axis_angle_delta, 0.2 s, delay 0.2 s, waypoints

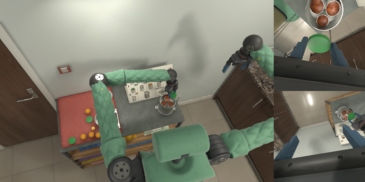R 472 -512 694, 0 0 -100, 0 100 0, 110. L 594 -253 282, -22 -17 -96, 61 -79 -1, 57. Base. Camera -71 227 1611, 49 -14 -86, -23 -97 3

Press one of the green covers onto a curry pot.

right position: 0.1 0.1 0.0; rotation: -0.80 0.60 -0.01 0.2
left position: -0.1 -1.0 -8.3; rotation: -0.11 -0.05 0.99 3.2; gripper: 4.7
base: 0.0 0.0 0.0
